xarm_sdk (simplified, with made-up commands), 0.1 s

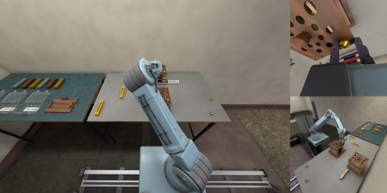R 597 120 159, -1 1 -100, 40 92 0, 37. Base. Camera 18 184 712, 66 0 -75, 0 -100 0
arm.set_servo_cartesian([597.1, 119.6, 158.7, 179.8, -0.6, 156.7])
arm.set_gripper_position(440)
base.move(0.0, 0.0, 0.0)

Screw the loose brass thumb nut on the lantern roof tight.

arm.set_servo_cartesian([600.1, 115.7, 158.6, 179.8, -0.6, 171.2])
base.move(0.0, 0.1, 0.0)
